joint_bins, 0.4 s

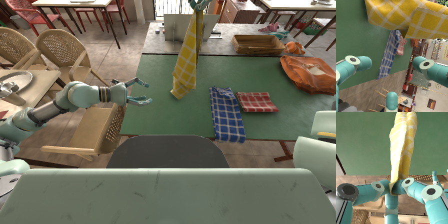R joints 125 17 -100 58 -98 115 43, 588 -95 1260, 15 19 -97, -79 61 0, 0, tips 0 -9 143, 6 3 143, -7 4 143. L joints 41 61 -51 131 -108 39 11, 433 102 995, 35 -85 -40, 66 -9 75, 63, tips 0 40 147, 34 -20 147, -34 -20 147. Torso joints 370. Base. Head 0 58. Camera 95 1 1390, 53 0 -85, 0 -100 0

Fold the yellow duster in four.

127 123 129 123 129 128 124 49 128 128 128 128 128 128 128 128 128 123 134 131 133 122 124 137 114 128 128 128 128 128 128 128 128 128 128 129 130 123 128 128
